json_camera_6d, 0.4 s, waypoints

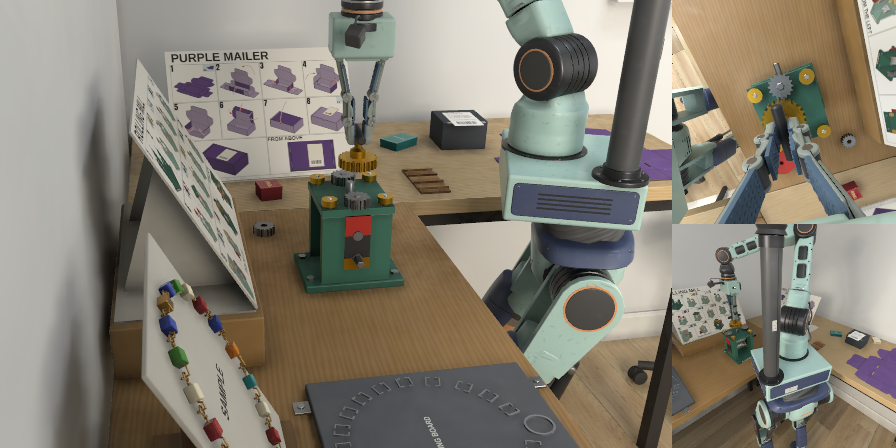R 36 -150 1254, -2 91 42, -99 4 -12, 12. Base. Camera 633, 3 -91 -41
{"arm": {"position": [0.036, -0.150, 1.254], "rotation": [0.120, 0.419, -0.900, -0.993, 0.037, -0.116], "gripper": 0.012}, "base": [0.000, 0.000, 0.000]}

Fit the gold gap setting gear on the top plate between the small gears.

{"arm": {"position": [0.026, -0.140, 1.268], "rotation": [0.209, 0.417, -0.885, -0.978, 0.068, -0.199], "gripper": 0.000}, "base": [0.000, 0.000, 0.000]}
